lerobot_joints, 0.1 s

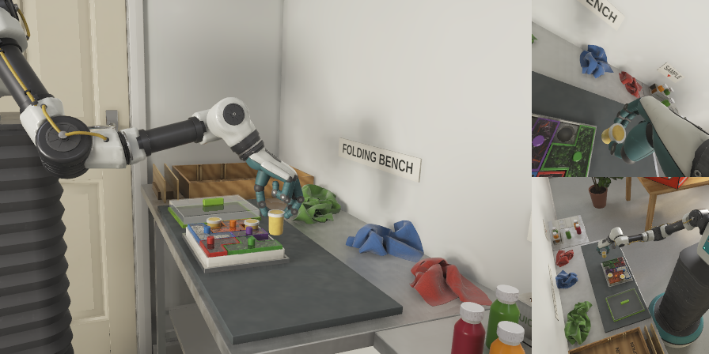R joints 17 36 84 18 -69 27, 508 -514 140, -1 -1 -100, 87 -50 0, 30, tips 15 22 124, 24 67 126, 6 68 125, -10 42 58, -22 41 52. Torso joints 434. Base. Camera -13 -1327 421, 51 84 -21, 86 -51 3
{"j1.pos": 17.3, "j2.pos": 35.9, "j3.pos": 84.2, "j4.pos": 17.8, "j5.pos": -69.5, "j6.pos": 27.5, "grip.pos": 31, "thumb_x.pos": 14.8, "thumb_y.pos": 22.3, "thumb_z.pos": 124.4, "index_x.pos": 23.8, "index_y.pos": 66.9, "index_z.pos": 125.6, "middle_x.pos": 6.2, "middle_y.pos": 68.2, "middle_z.pos": 125.4, "ring_x.pos": -10.2, "ring_y.pos": 42.3, "ring_z.pos": 57.5, "little_x.pos": -21.9, "little_y.pos": 41.1, "little_z.pos": 52.2, "t1.pos": 433.5, "forward.pos": 0.0, "left.pos": 0.0, "turn_left.pos": 0.0}

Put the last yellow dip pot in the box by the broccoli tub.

{"j1.pos": 18.9, "j2.pos": 27.8, "j3.pos": 87.3, "j4.pos": 9.5, "j5.pos": -73.9, "j6.pos": 28.2, "grip.pos": 16, "thumb_x.pos": 15.7, "thumb_y.pos": 31.4, "thumb_z.pos": 122.5, "index_x.pos": 23.0, "index_y.pos": 61.5, "index_z.pos": 124.5, "middle_x.pos": 6.2, "middle_y.pos": 65.1, "middle_z.pos": 124.5, "ring_x.pos": -10.2, "ring_y.pos": 42.8, "ring_z.pos": 56.7, "little_x.pos": -21.8, "little_y.pos": 42.1, "little_z.pos": 51.3, "t1.pos": 433.5, "forward.pos": -0.2, "left.pos": 0.0, "turn_left.pos": 0.0}
